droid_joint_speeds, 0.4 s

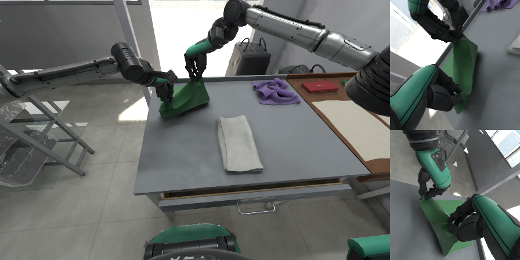R joints 102 31 -88 72 107 -59 -24, 622 -51 990, 1 3 -100, 47 88 3, 1, tips 16 36 125, 24 51 126, 5 52 127, -13 47 122, -27 49 109. L joints 96 41 -90 101 63 -56 41, 577 54 924, 4 -2 -100, -89 45 -4, 0, tips 15 -37 125, 21 -50 126, 2 -47 125, -13 -47 122, -27 -48 109. Torso joints 220. Base. Head -5 42. Camera 148 -7 1265, 63 -6 -78, -9 -100 1

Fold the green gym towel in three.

[0.11, 0.13, 0.06, 0.29, -0.01, -0.10, 0.18, 1.00, 0.000, 0.000, 0.000, 0.000, 0.000, 0.000, 0.000, 0.000, 0.000, 0.000, 0.000, 0.000, 0.000, 0.000, 0.000, 0.12, 0.22, 0.25, -0.06, 0.81, -0.05, -1.14, 1.00, 0.000, 0.000, 0.000, 0.000, 0.000, 0.000, 0.000, 0.000, 0.000, 0.000, 0.000, 0.000, 0.000, 0.000, 0.000, 0.000, 0.000, 0.000, 0.000, 0.00, 0.00]
